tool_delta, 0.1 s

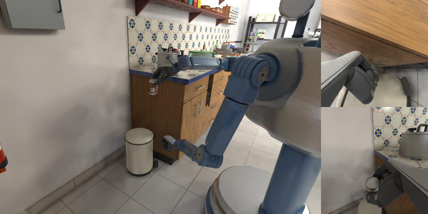R -40 339 1281, -63 78 -6, -26 -13 96, 55, tips 22 27 177, 29 104 178, 6 103 177, -17 98 173, -39 101 155. L 50 951 1318, -61 77 19, 13 34 -93, 0, tips 29 -62 114, 25 -65 176, 9 -62 106, -14 -57 94, -32 -55 85. Camera 1201, 1 39 92, 100 -3 0

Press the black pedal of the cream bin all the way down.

R483497520500500500485t501510499i500493499m500498500r500500500l500500500 L515509521500500500500t500500500i500498501m500500500r500500500l500500500
